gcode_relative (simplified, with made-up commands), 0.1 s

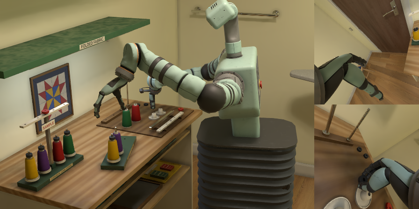R 493 -446 50, 0 -1 -100, 30 -95 1, 19, tips 12 21 105, 18 53 106, 4 53 105. L 409 522 394, 0 0 -100, -71 -71 0, 81, tips 13 10 103, 18 -89 104, 3 -90 105. Base. Camera -63 1917 948, 21 -92 -34, -98 -21 -3

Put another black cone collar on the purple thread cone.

T1 G91 G1 X1.5 Y23.9 Z2.5 A-0.1 B-0.1 C3.6 S3.7
